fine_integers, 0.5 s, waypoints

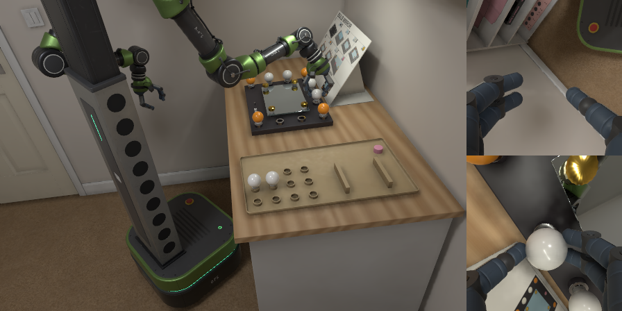R 612 -352 877, 0 0 -100, -47 88 0, 35, tips 0 -26 144, 12 26 146, -12 27 146. L 164 220 842, 39 0 -92, -92 0 -39, 46, tips 0 32 145, 12 -31 147, -12 -30 147. Base. Camera -439 -1171 1594, 46 65 -61, 75 -65 -12
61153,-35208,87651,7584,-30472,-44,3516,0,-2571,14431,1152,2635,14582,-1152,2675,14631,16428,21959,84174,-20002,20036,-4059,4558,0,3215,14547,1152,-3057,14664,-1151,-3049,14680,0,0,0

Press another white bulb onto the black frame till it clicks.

61055,-35137,86164,7588,-30486,-28,2016,0,-119,13532,1151,625,13970,-1151,458,13912,16356,21990,84179,-19991,20028,-4060,4573,0,3281,14585,1152,-3063,14658,-1152,-3085,14649,17,-3,0
